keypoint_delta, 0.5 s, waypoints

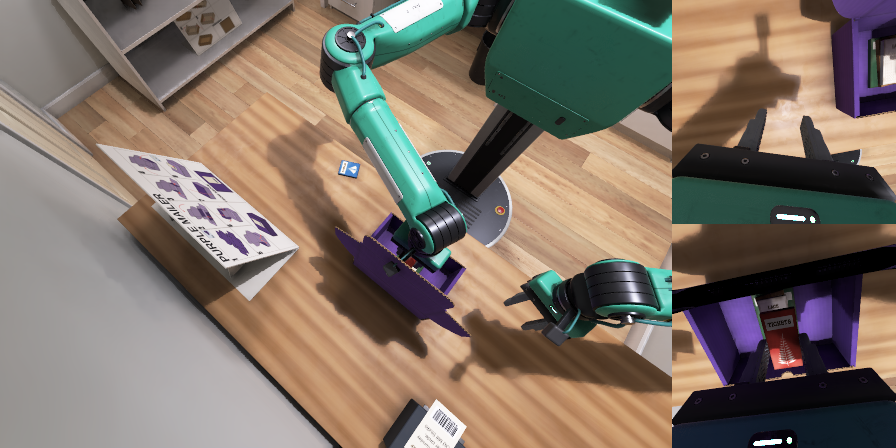R 167 694 177, -1 100 1, -75 -1 66, 39. L 381 661 46, -17 98 -10, -49 0 87, 45. Base. Camera 1628, -1 94 35, 100 1 0

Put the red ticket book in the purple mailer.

R506566493514500487488500510 L499500501501500499501500499
